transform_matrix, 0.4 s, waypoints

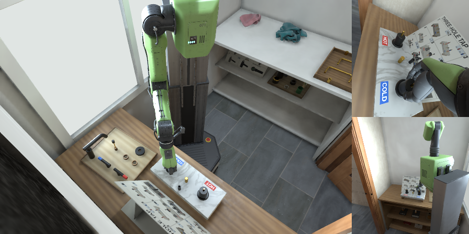R 457 -177 128, -17 -8 -98, 98 5 -17, 32, tips 14 21 125, 24 68 125, 6 68 124, -11 43 56. Camera 972 -188 1160, -61 6 -79, 14 99 -3
matrix: -0.057 0.985 -0.165 0.457 0.996 0.045 -0.077 -0.177 -0.068 -0.169 -0.983 0.128; gripper: 0.032; thumb: 0.014 0.021 0.125; index: 0.024 0.068 0.125; middle: 0.006 0.068 0.124; ring: -0.011 0.043 0.056

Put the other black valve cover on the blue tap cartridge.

matrix: 0.599 0.736 -0.317 0.457 0.799 -0.521 0.300 -0.180 0.055 -0.433 -0.900 0.124; gripper: 0.020; thumb: 0.017 0.038 0.121; index: 0.023 0.063 0.124; middle: 0.006 0.060 0.122; ring: -0.011 0.043 0.055
